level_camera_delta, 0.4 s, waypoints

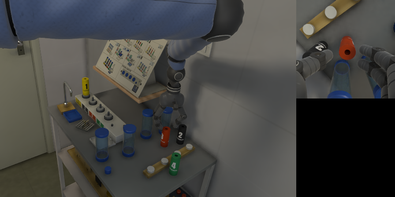R 152 686 945, 0 100 0, -100 0 -6, 49, tips 0 -37 176, 15 35 178, -15 35 178. Base. Camera 814, 4 51 86, 100 -8 0

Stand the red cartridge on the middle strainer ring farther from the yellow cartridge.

R499528501501500500493t500504500i500495500m500496500 B500500500
